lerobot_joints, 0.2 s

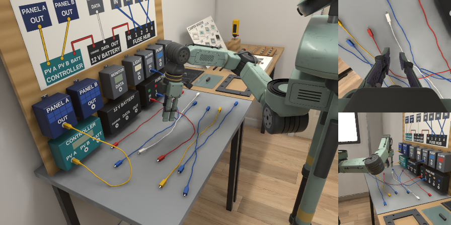R joints 58 96 -65 121 105 -96 14, 639 59 126, 14 18 -97, 80 -60 1, 24. Torso joints 590. Base. Camera 174 795 648, 45 -73 -51, -87 -49 -6
{"j1.pos": 57.7, "j2.pos": 96.2, "j3.pos": -64.6, "j4.pos": 120.8, "j5.pos": 105.3, "j6.pos": -95.5, "j7.pos": 13.8, "grip.pos": 20, "t1.pos": 590.0, "forward.pos": 0.0, "left.pos": 0.0, "turn_left.pos": 0.0}

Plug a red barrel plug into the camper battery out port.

{"j1.pos": 51.4, "j2.pos": 93.9, "j3.pos": -66.8, "j4.pos": 124.7, "j5.pos": 104.5, "j6.pos": -94.1, "j7.pos": 10.6, "grip.pos": 20, "t1.pos": 589.9, "forward.pos": 0.0, "left.pos": 0.0, "turn_left.pos": 0.0}
